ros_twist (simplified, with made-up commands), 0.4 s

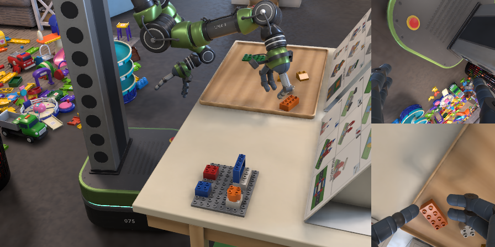R 580 -364 807, -1 -1 -100, -46 89 -1, 39, tips 0 -29 129, 12 27 131, -12 28 131. L 142 211 487, -50 -10 -86, -74 -47 48, 126, tips 0 75 145, 12 -74 147, -12 -74 147. Base. Camera 505 -1519 1478, -14 82 -56, 99 13 -6

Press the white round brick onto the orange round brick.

right_twist: {linear: {x: 0.087, y: 0.186, z: -0.025}, angular: {x: 0.00, y: 0.00, z: 0.33}}
right_gripper: {position: 0.039}
right_thumb: {thumb_x: 0.000, thumb_y: 0.000, thumb_z: 0.000}
right_index: {index_x: 0.000, index_y: 0.000, index_z: 0.000}
right_middle: {middle_x: 0.000, middle_y: 0.000, middle_z: 0.000}
left_twist: {linear: {x: 0.000, y: 0.000, z: 0.000}, angular: {x: 0.00, y: 0.00, z: 0.00}}
left_gripper: {position: 0.126}
left_thumb: {thumb_x: 0.000, thumb_y: 0.000, thumb_z: 0.000}
left_index: {index_x: 0.000, index_y: 0.000, index_z: 0.000}
left_middle: {middle_x: 0.000, middle_y: 0.000, middle_z: 0.000}
cmd_vel: {linear: {x: 0.000, y: 0.000}, angular: {z: 0.000}}
